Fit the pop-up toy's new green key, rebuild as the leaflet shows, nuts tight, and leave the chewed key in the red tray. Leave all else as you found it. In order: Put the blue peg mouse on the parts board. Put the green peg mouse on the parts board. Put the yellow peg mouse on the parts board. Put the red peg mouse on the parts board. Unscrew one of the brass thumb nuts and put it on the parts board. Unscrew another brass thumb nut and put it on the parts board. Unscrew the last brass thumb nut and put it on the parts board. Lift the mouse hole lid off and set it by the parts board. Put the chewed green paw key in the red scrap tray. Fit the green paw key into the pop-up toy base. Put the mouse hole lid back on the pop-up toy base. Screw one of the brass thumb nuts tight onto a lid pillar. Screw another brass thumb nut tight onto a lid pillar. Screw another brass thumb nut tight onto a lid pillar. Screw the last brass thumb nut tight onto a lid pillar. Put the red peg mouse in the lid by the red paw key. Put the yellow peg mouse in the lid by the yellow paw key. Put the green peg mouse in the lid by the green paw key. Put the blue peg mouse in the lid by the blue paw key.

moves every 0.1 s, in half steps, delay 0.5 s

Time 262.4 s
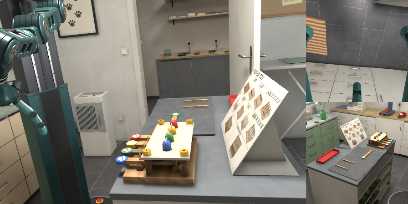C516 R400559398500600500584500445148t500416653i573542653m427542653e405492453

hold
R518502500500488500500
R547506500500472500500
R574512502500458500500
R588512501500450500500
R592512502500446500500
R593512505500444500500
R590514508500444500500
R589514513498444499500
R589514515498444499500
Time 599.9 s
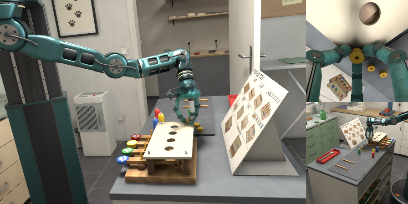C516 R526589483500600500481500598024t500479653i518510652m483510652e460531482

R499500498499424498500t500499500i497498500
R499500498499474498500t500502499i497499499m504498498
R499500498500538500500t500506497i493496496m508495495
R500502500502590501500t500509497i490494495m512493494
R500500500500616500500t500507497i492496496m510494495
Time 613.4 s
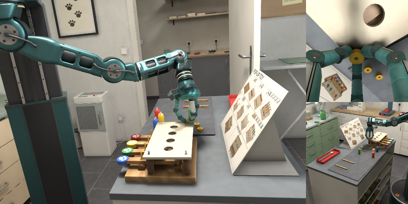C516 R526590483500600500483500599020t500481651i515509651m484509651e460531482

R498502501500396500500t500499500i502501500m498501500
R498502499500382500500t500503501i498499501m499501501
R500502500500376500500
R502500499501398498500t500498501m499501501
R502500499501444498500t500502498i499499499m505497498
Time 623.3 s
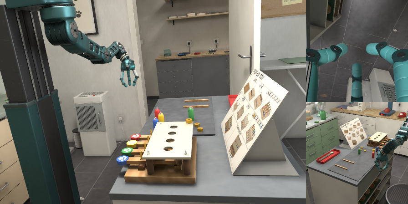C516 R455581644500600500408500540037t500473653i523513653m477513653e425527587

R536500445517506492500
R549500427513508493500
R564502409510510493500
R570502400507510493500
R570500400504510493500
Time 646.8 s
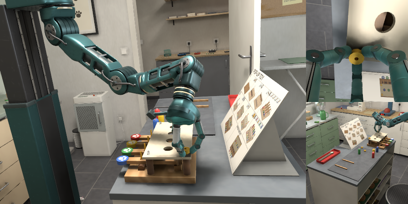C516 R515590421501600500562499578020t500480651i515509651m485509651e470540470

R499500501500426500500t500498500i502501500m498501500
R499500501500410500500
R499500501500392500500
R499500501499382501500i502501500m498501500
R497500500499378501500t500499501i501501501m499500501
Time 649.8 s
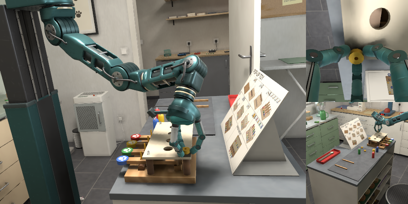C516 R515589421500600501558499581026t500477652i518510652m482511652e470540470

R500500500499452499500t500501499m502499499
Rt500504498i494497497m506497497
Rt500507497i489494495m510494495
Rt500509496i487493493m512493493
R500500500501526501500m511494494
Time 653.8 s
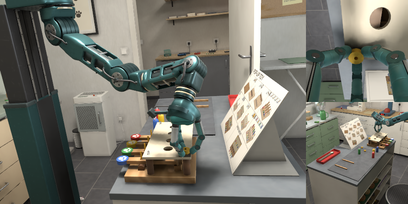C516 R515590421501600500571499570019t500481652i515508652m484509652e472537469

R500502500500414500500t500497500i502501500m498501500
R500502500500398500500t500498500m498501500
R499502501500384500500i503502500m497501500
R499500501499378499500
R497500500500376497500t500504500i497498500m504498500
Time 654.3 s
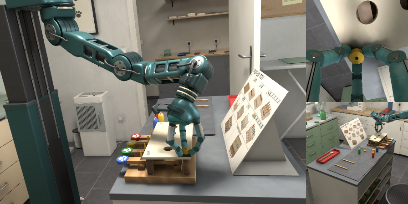C516 R515589421500600500582500557023t500479652i517510652m483510652e474531467

R497500500500378500500i496498500m501499499
R499502499499396499500t500504500
R500502500500442497500t500501499i499500499m502499499
R500500500501500499500t500503498i495497497m507496497
R501502501501562501500t500507497i491495495m511493496
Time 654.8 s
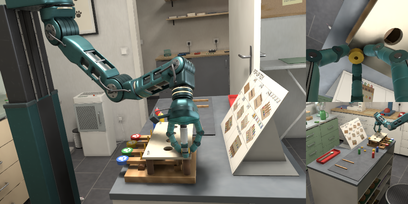C516 R515590421500600501502500600030t500477652i519511652m478512653e463551474

R501500501501604501500
R501500501500620500500t500505498i494496497m507496497
R500500500499622501500t500506497i493496496m507496496
R500500500499622501500t500507497i491495496m508495496
R500500500499616501500t500508497m509495496
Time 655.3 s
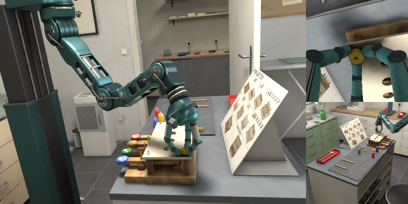C516 R514590421500600500441500581023t500480652i516509652m483510651e456556473

R500500500500600503500
R500500500501586501500
R499500499500572500500t500505498i495496497m506496497
R499500499500542500500t500501499i499499499m501499499
R499500499500506500500t500499500i501500500m499500500
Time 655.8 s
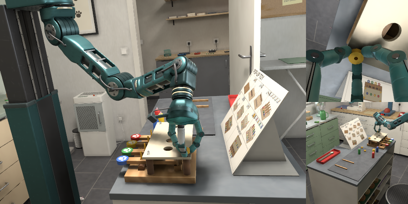C516 R515590421501600501538499593020t500481651i515509651m484509651e467546472

R499500499500464500500t500498500i501501500m499501500
R499500501500434500500t500498500i501501500m498501500
R499500501500418500500t500498500
R500500500500400500500
R500500500500386500500i501501500m499501500
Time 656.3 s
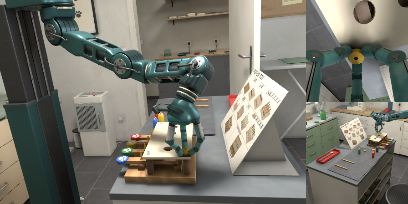C516 R515590421500600500589500546020t500480651i515509651m484509651e475527466

R497502500500380500500i503502500m498501500
R497500500499378499500t500501501i499499501m501500501
R497500500499378499500t500503501m502499501
R499500499499388499500t500499501
R500502500500432500500i497498500m504498500
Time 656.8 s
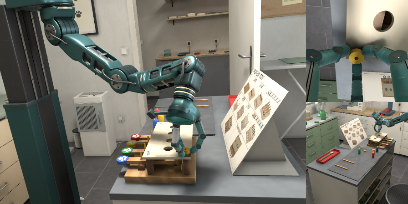C516 R515590421500600501549499587025t500477652i517510651m482511651e468543471

R500502500500488500500t500503499i497498499m503498499
R500502500501550499500t500507497i493496496m507496496
R501502501501596499500t500510496i489494494m510494494
R503502500500618500500t500509496i489494494m510494494
R503500500500624503500
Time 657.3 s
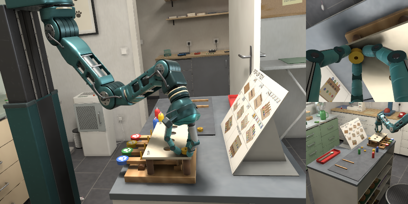C516 R515589421500600500446500584024t500479653i517510652m482510652e456556473

R501500499500624503500
R501500499500620503500
R499500499499604501500
R499500499499588501500
R499500499501576501500t500506498i492496497m507496497
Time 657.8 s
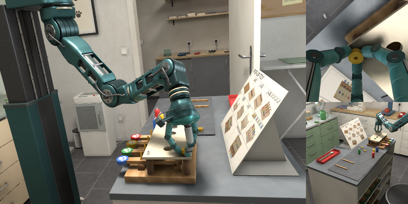C516 R515590421501600501490499599019t500480651i515509651m485509651e461553474

R499500499501548501500t500502499i498499499m502499499
R497500500500514500500t500499500i501500500m499500500
R499500499500472500500t500499500i501501500
R499500499500440500500t500498500i502501500m499501500
R497500500500424500500t500498500m498501500
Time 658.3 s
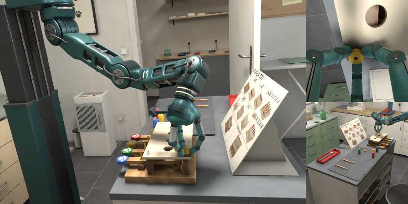C516 R515590421500600500577500564019t500481651i515508651m485509651e473534468

R499502501500408500500t500498500
R500502500500390500500t500499500
R499502501500380500500t500501500
R497500500499378499500t500500501i501500501m500500501
R497502500499378499500t500503501i502501501m499500501
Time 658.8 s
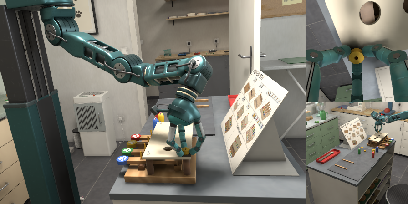C516 R515590421500600500578500563024t500479652i517510652m483510651e473533468

R500502500501382499500t500503501
R501502501501418499500t500502499i498499499m501499499
R500502500500464497500t500504498i492495497m508496497
R501502501t500506497i489494496m510494496
R501500501500500500500
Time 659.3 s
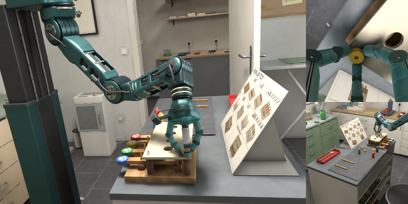C516 R515590421500600501491499600027t500478652i518510652m481511652e461552474

R501500501
R501500501500502500500i493496497
R501500501503540500500
R503500503501586501500m506496497
R503500503500616500500t500506498i492495496m507496497
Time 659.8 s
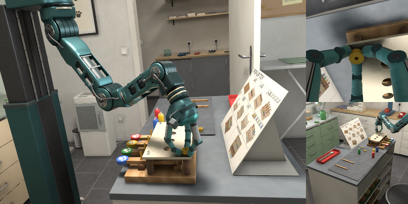C516 R515590421500600500437500578021t500480652i516509651m484509651e455557473

R503500503499624501500t500507497i490494495m508495496
R501500501499624501500i489493494m509494495
R501500501499622501500
R501500501499610501500i490493494
R501500501500594503500t500507497
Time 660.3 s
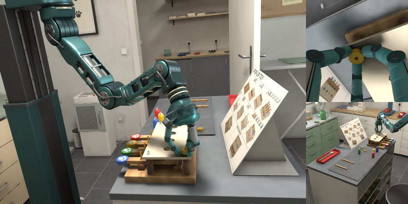C516 R515590421500600501462499593020t500481652i516509652m484509651e458555473

R500500500501582501500i491494495m508495496
R500500500501558501500t500503499i496497498m504498498
Rt500499500i500500501m499500500
R500500500500484500500i501501500
R500500500500448500500t500498500i502501500m499501500
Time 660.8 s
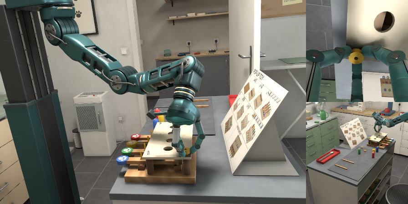C516 R515590421501600500563500578020t500481651i515509651m484509651e470540470

R499500501500428500500t500498500m498501500
R499500501500414500500i502501500
R500502500500396500500
R500502500500382500500m499501500
R497500500499378499500t500499500
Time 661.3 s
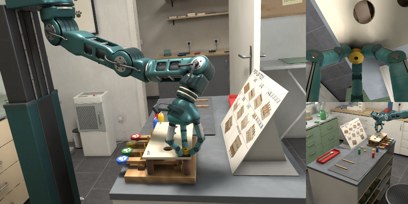C516 R515590421500600500586500550023t500479652i516509652m483510652e475528466

R497500500500378497500t500499501i497499501m502499501
R499500499501378499500m498501501
R499500499499404499500t500499501
R500502497499452499500t500502499i497498498m503498498
R500502500500514500500t500507498i493496496m509495497
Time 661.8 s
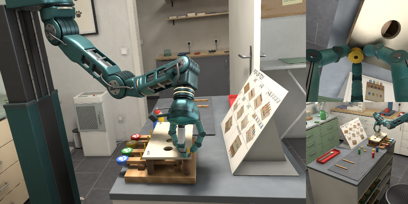C516 R515590421499600501520499598027t500477652i518510652m481511652e465548473

R501502501503572500500t500510496i489494494m513492494
R503502503500608500500
R501502501499622501500t500508497i488493494
R501500501499626501500
R503500500499626501500
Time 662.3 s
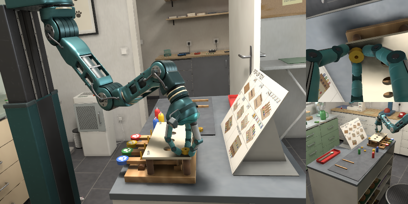C516 R515589421500600500438500578027t500476653i517510653m480511652e456556473

R503500500499616501500i489494495m510495496
R500500500500598503500
R500500500501584501500
R500500500501568501500t500504498i493496497m506497497
R500500500499538501500t500501499i499499499m501499499
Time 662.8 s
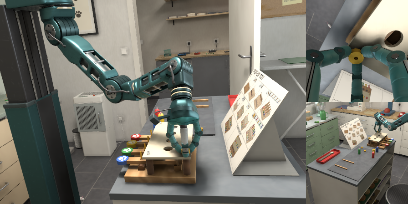C516 R515590421501600501520499598020t500480651i515509651m485509651e464549473

R500500500499500501500t500499500i501500500m499500500
R500500500500462500500t500498500i502501500m499501500
R500500500500434500500t500498500i502501500m498501500
R499502501500420500500
R499502501500402500500t500499500
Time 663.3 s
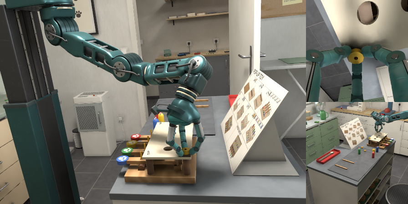C516 R515590421501600501587499550020t500480651i515509652m484509651e475528466

R499502501500386500500
R497502500500378500500
R499500499499378499500t500498501i499500501m501499501
R496502499499376499500i498499501m499501501
R499500499499388499500i500500501m499501501
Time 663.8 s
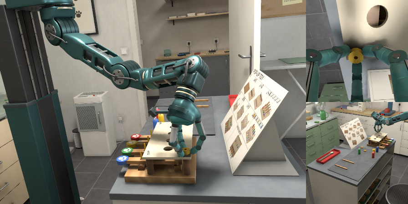C516 R515590421500600501564499577025t500477651i517510652m482510651e471539470

R499502499499432499500t500504498i497498498m503498498
R501502499501488499500t500508497i492495495m509495496
R500502500501550499500t500511496i488493494m512493494
R503500500500596500500i490494495
R501500501500618500500
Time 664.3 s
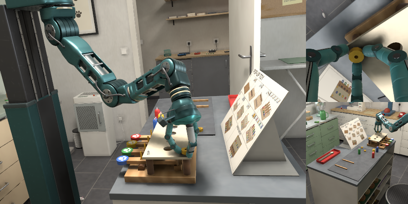C516 R515590421499600501463499593027t500474652i517510652m482510652e458555474

R501500501500624500500t500506498
R503500500499624501500m509495496
R503500500500620503500
R500500500500604503500
R499500501501588501500t500509496m507496496
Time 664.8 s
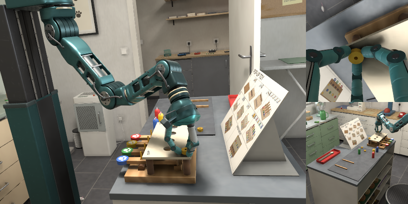C516 R515590421500600501468499595020t500479651i515509651m484509651e459554474

R497502503501576501500t500509496i491495496m505497497
R496502507501550501500t500505498i495497498m501500499
R494502511503520503500t500502499i497498499m497501501
R496504513504480501500t500501500i497498499m496502502
R499502504501446501500t500496501
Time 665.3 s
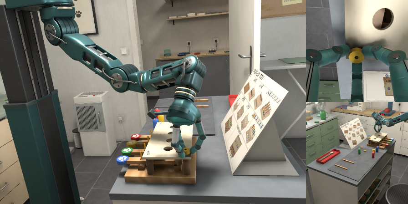C516 R515590421501600500567500574023t500476653i516509651m486508650e471538470

R497502503501428501500t500498501
R497502500501412499500
R499502499501394499500
R500504500500380500500
R500502500499376499500t500501500i502501501m498501501
